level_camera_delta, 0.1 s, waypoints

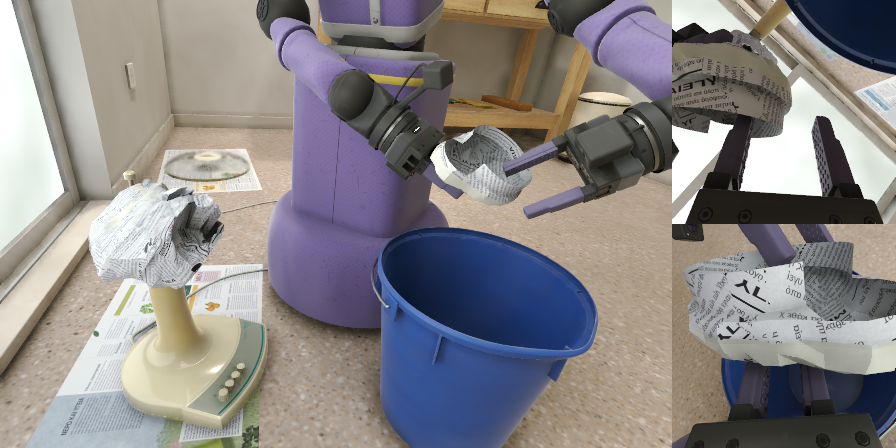R 166 148 434, 78 47 -41, -55 23 -80, 20. L 215 126 371, -81 56 16, 26 58 -77, 44. Camera 534, 3 45 89, 100 -7 0

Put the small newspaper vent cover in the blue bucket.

R500500500500500500480 L490506501500499500500
